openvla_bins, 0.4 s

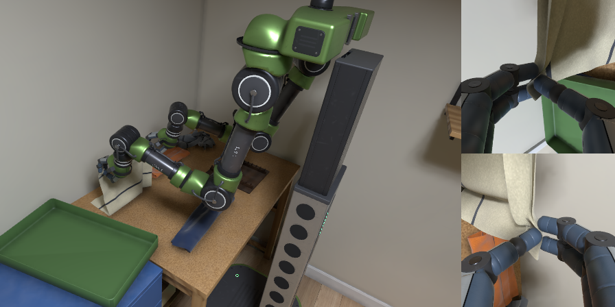R -352 -29 1329, -81 30 50, -47 -84 -27, 0, tips 0 -5 142, 12 8 145, -12 7 144. L -470 67 1147, -72 21 66, 40 91 14, 0, tips 0 4 141, 12 -8 145, -12 -8 144. Base. Camera 939, 13 -84 -52

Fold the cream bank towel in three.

107 134 145 128 128 128 0 128 128 128 128 128 128 128 128 128 107 133 144 128 128 128 0 128 128 128 128 128 128 128 128 128 128 128 128
